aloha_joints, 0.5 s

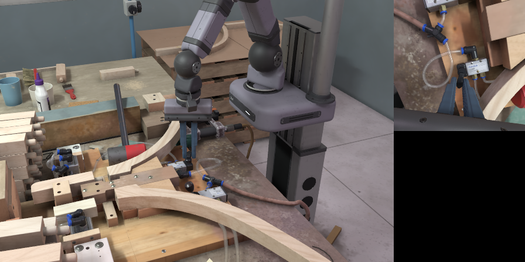R joints -25 18 121 0 41 -43, 374 147 878, -1 -1 -100, 93 -38 0, 15. Torso joints 772. Camera 728 1140 1530, -31 -82 -48, -93 36 0
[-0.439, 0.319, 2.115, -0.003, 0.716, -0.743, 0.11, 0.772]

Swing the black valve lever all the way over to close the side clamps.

[-0.417, 0.344, 2.077, -0.005, 0.729, -1.110, 0.06, 0.772]
